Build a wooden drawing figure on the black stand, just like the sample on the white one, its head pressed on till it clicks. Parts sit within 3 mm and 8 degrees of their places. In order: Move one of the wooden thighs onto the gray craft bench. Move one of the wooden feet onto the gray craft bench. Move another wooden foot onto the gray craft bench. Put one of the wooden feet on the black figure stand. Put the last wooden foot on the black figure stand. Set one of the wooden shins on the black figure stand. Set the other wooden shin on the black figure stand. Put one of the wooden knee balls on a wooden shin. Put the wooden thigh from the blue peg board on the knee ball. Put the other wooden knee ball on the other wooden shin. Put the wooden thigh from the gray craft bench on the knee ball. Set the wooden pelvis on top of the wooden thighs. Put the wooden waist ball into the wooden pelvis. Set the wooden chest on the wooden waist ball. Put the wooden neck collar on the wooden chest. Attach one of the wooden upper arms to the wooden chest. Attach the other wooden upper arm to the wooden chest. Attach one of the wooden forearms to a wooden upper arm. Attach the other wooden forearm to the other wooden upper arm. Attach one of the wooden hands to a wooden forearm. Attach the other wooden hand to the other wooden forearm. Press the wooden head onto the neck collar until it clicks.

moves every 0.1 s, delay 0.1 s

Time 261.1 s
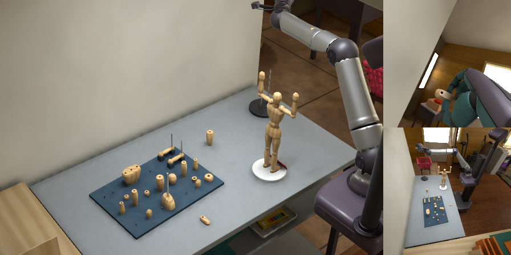C537 R585757799506555584531419550007t518531607i518561608m506544567r490542560l479541554e617743663

R506546489486512516500i501496498
R503548486485511516500t500502499i501495498m500500499r500500499l500500499
R500550483483510514500t500503499m500500498r500500498
R497551481482510514500t500503498i501494497m500500497l500501498e502510509
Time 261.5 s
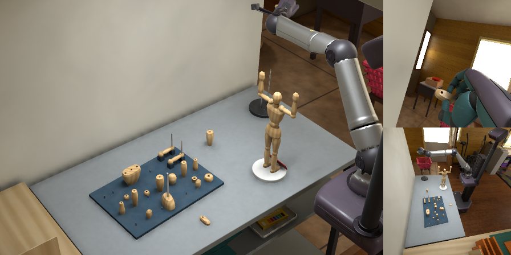C537 R587772796505567574553436555006t518531606i518561608m506544567r490542559l479540554e616745665

R494552479481509513500t500504498r500501498
R491552476480508513500m500501498l500501498
R488551473480507512500m500501498r499501498
R486552470479506511500
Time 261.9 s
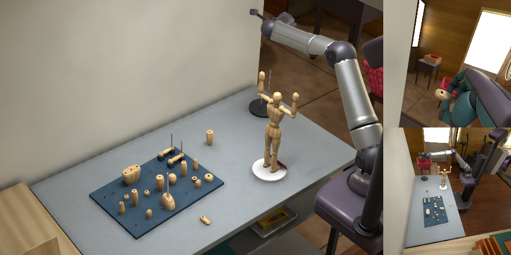C537 R585790789500581558568457560006t518532606i518561608m507544564r490543557l478542552e617747667

R484552467478505511500
R483552465478504510500e502511510
R483553465479504509500e503513511
R483552467481503508500
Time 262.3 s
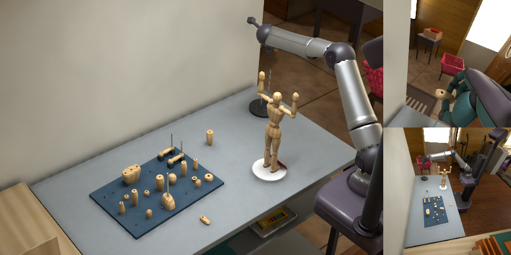C537 R579808778492592537576482563006t518532606i518561608m507545563r489543556l478542551e617750669

R488545474486502506500
R493537483491501504500t500503498
R498522491t500501499i501496498m500500501r500500501l500500501
R499511496498500501500m500499502r500499502l501499502
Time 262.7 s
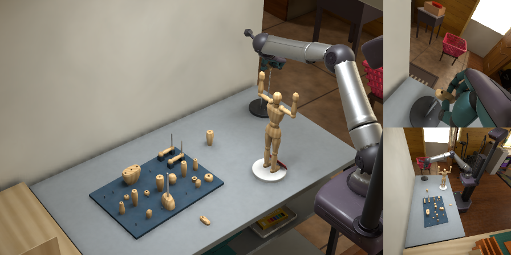C537 R574825768485597521578498562006t518532606i518561608m507545563r489543556l478542551e617753672

Rm500499503r500499503
Rm500499503l501499502
hold
hold
